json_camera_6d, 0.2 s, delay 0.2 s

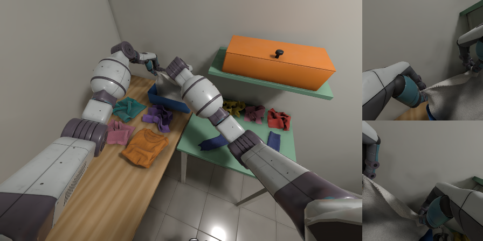R 22 -238 878, 4 42 90, 44 -82 37, 0, tips 17 48 153, 28 65 155, 6 68 155. L -163 -310 904, 21 48 85, -47 81 -35, 0, tips 23 -50 153, 32 -65 155, 5 -60 154. Base. Head -7 51. Camera 694, 0 -63 -78
{"right": {"position": [0.022, -0.238, 0.878], "rotation": [-0.898, -0.383, 0.215, 0.438, -0.821, 0.367], "gripper": 0.000, "thumb": [0.017, 0.048, 0.153], "index": [0.028, 0.065, 0.155], "middle": [0.006, 0.068, 0.155]}, "left": {"position": [-0.163, -0.310, 0.904], "rotation": [0.859, 0.326, -0.395, -0.469, 0.812, -0.348], "gripper": 0.000, "thumb": [0.023, -0.050, 0.153], "index": [0.032, -0.065, 0.155], "middle": [0.005, -0.060, 0.154]}, "base": [0.000, 0.000, 0.000], "head": [-0.122, 0.894]}

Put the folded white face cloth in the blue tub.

{"right": {"position": [0.023, -0.231, 0.889], "rotation": [-0.897, -0.387, 0.212, 0.440, -0.816, 0.374], "gripper": 0.000, "thumb": [0.026, 0.086, 0.136], "index": [0.029, 0.041, 0.143], "middle": [0.007, 0.055, 0.148]}, "left": {"position": [-0.162, -0.303, 0.914], "rotation": [0.860, 0.328, -0.391, -0.471, 0.804, -0.362], "gripper": 0.000, "thumb": [0.026, -0.084, 0.137], "index": [0.028, -0.042, 0.143], "middle": [0.007, -0.050, 0.148]}, "base": [0.000, 0.000, 0.000], "head": [-0.122, 0.894]}
